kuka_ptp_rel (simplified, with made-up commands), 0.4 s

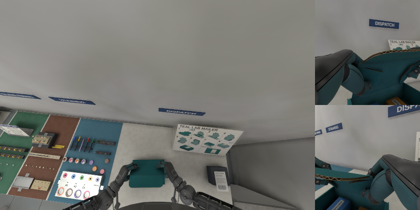R joints -24 40 -64 102 -113 -31 165, 136 -4 143, 15 72 -68, 94 11 32, 3, tips 16 30 123, 23 47 124, 7 48 123, -10 43 56. L joints -32 52 -57 97 46 47 6, 127 140 139, 29 -70 -66, -88 7 -46, 2, tips 14 -38 123, 25 -55 125, 8 -55 124, -10 -43 56. Torso joints 675. Base. Head 0 66. Camera 220 0 966, 41 0 -91, 0 -100 0

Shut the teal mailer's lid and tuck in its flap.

R: PTP_REL {A1 1.18, A2 0.04, A3 -1.88, A4 -1.62, A5 -3.30, A6 -2.47, A7 1.38}
R: GRIP(0.0)
L: PTP_REL {A1 0.33, A2 -0.94, A3 -0.47, A4 -1.87, A5 -2.09, A6 1.95, A7 -0.85}
L: GRIP(0.0)
L: SET_index({index_x -0.5, index_y 1.1, index_z -0.5})
L: SET_middle({middle_x -0.3, middle_y -1.7, middle_z 1.2})
